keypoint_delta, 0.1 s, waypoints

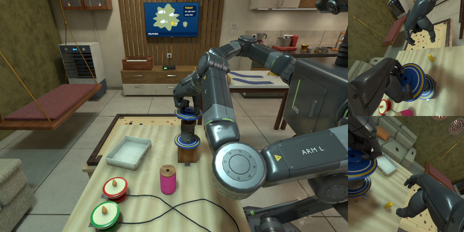R 58 333 782, -7 100 -6, -100 -7 1, 72, tips 15 3 124, 24 90 125, 6 90 125, -10 40 66, -22 39 60. L 52 316 614, 0 100 0, 67 0 -75, 17, tips 17 -23 107, 17 -68 108, 6 -43 68, -9 -40 61, -21 -40 55. Base. Camera 537, 0 47 88, 100 0 0

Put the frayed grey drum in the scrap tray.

R500461496495498487505499494t500500500r500501499l500500500 L500474495490500511509500490t501490496i502512495m500500498r500500498l500500498 B500500500
